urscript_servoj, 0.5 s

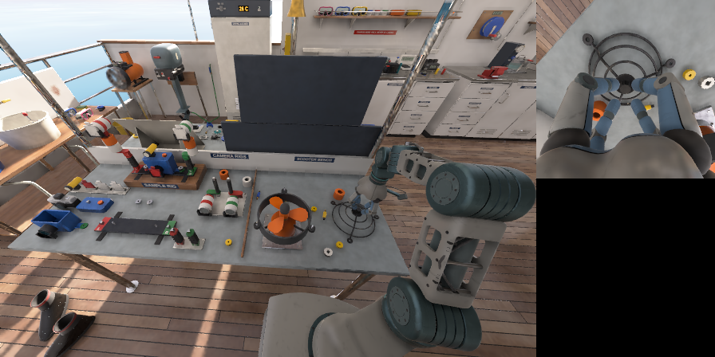R joints 60 -60 23 100 0 56 -105, 540 -145 110, 0 0 -100, -26 97 0, 35, tips 0 -27 158, 27 0 157, 0 27 158, -27 0 157. Torso joints 582. Base. Head 9 45. Camera 20 176 737, 70 11 -71, 16 -99 0
servoj([1.0450, -1.0429, 0.4100, 1.7457, 0.0028, 0.9840, -1.8360])
rq_move(199)
set_thumb([0.000, -0.027, 0.158])
set_index([0.027, 0.000, 0.157])
set_middle([0.000, 0.027, 0.158])
set_ring([-0.027, 0.000, 0.157])
set_torso([0.582])
set_base([0.000, 0.000, 0.0000])
set_head([0.1620, 0.7850])

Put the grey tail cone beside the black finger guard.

servoj([1.0285, -1.0478, 0.3555, 1.7394, 0.0037, 1.0444, -1.8156])
rq_move(176)
set_thumb([0.000, -0.034, 0.158])
set_index([0.034, 0.000, 0.157])
set_middle([0.000, 0.035, 0.158])
set_ring([-0.035, 0.000, 0.157])
set_base([0.000, 0.000, 0.0001])
